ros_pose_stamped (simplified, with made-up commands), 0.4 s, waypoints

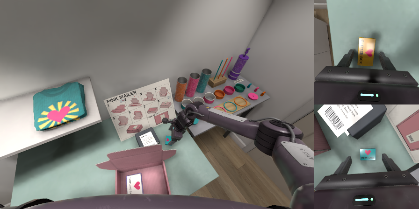R 483 -70 83, 2 28 -96, 100 -5 0, 86. L -11 547 23, 25 10 -96, 39 -92 0, 71. Base. Camera 129 5 835, 62 1 -78, 2 -100 0
right_pose: {position: {x: 0.4832, y: -0.0702, z: 0.0830}, orientation: {x: -0.718, y: -0.682, z: -0.102, w: 0.096}}
right_gripper: {position: 0.0857}
left_pose: {position: {x: -0.0114, y: 0.5474, z: 0.0234}, orientation: {x: -0.971, y: -0.195, z: -0.135, w: 0.026}}
left_gripper: {position: 0.0714}
base: {forward: 0.0000, left: 0.0000, turn_left: 0.000}

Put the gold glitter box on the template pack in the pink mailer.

right_pose: {position: {x: 0.4830, y: -0.0701, z: 0.0828}, orientation: {x: -0.717, y: -0.682, z: -0.102, w: 0.096}}
left_pose: {position: {x: -0.0119, y: 0.5481, z: 0.0165}, orientation: {x: -0.971, y: -0.195, z: -0.135, w: 0.027}}
left_gripper: {position: 0.0395}
base: {forward: -0.0002, left: -0.0002, turn_left: 0.000}
